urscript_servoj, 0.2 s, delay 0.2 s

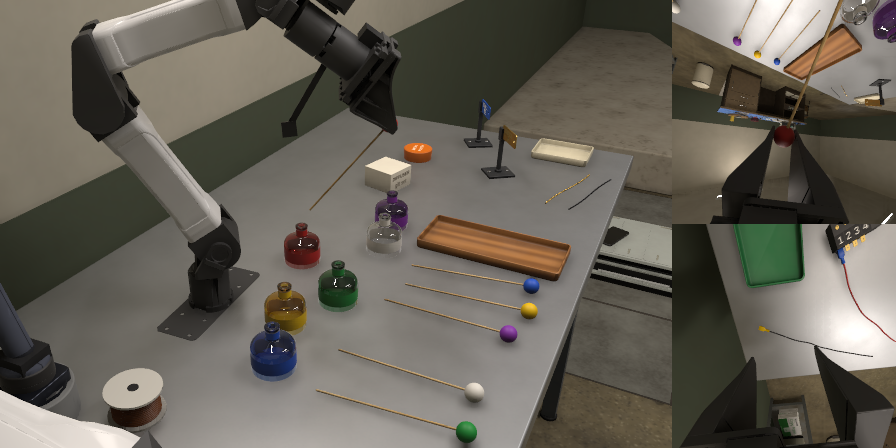R joints 0 29 70 85 90 1, 399 -295 114, -7 0 -100, 1 100 0, 75. L joints -34 -30 104 53 84 -10, 293 447 278, 72 37 -59, -40 91 7, 24. Camera 593 -432 608, -35 81 -47, 92 40 0
servoj([0.0082, 0.5096, 1.2257, 1.4783, 1.5654, 0.0191]) # right
rq_move(0) # right
servoj([-0.5990, -0.5310, 1.8180, 0.9232, 1.4678, -0.1691]) # left
rq_move(174) # left

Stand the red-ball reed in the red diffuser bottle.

servoj([-1.0354, -0.7377, 1.9988, 0.7849, 1.1507, -0.1797]) # left
rq_move(177) # left
